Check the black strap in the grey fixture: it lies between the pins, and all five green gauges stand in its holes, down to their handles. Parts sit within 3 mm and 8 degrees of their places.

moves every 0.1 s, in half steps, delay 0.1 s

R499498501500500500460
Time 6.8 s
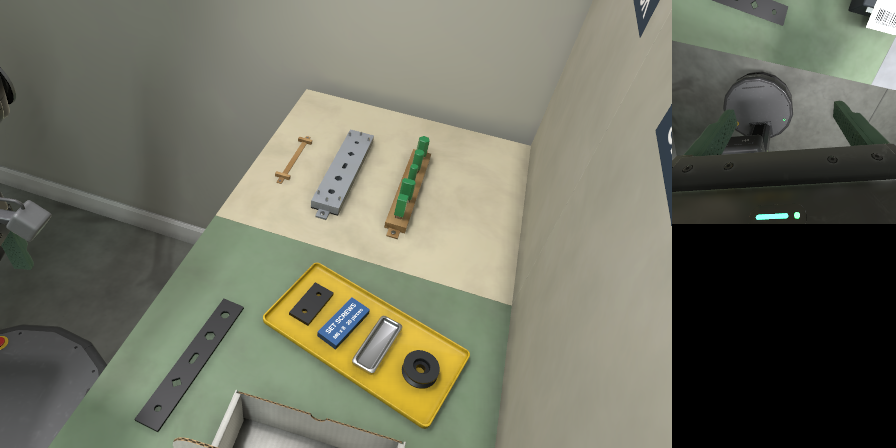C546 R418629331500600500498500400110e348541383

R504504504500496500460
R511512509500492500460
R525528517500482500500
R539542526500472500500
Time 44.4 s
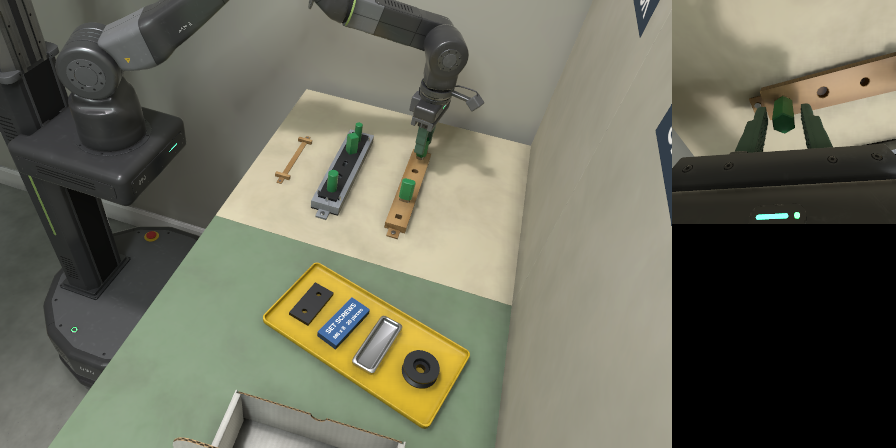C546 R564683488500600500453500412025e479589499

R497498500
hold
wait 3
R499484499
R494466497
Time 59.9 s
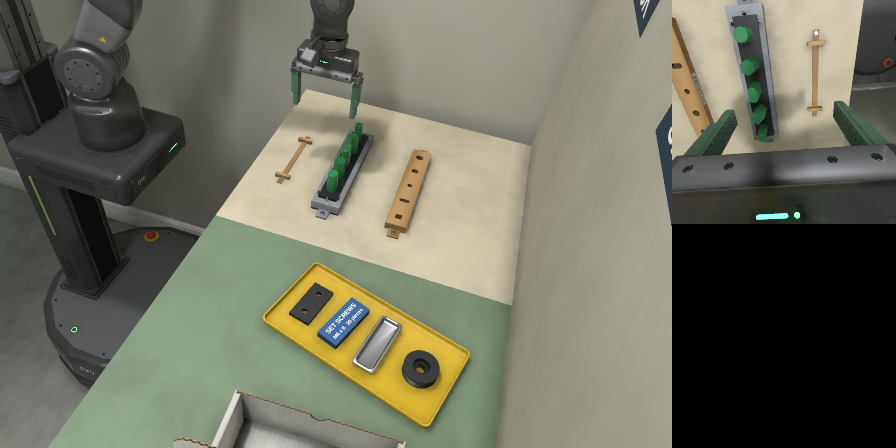C546 R507654477500600500405500531110e430547494

done
